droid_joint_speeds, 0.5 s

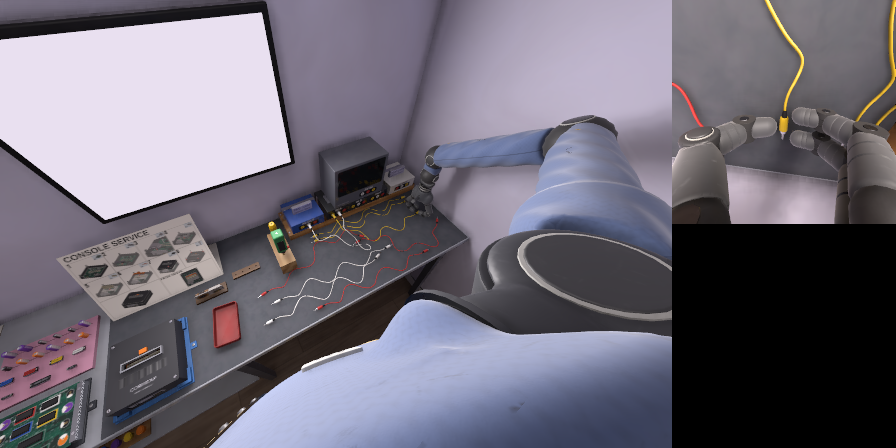R joints 68 72 -105 75 -53 -5 87, 612 -808 21, 1 -10 -99, 99 15 0, 16, tips 0 -20 159, 15 18 161, -15 19 160. Torso joints 938. Base. Head -29 52. Camera 121 -48 927, 54 -29 -79, -48 -88 0

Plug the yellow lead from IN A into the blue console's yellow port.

[-0.05, -0.04, 0.00, -0.07, 0.03, 0.03, 0.00, 0.89, 0.000, 0.000, 0.000, 0.000, 0.000, 0.000, 0.000, 0.000, 0.000, 0.000, 0.000, 0.000, 0.000, 0.00, 0.00]
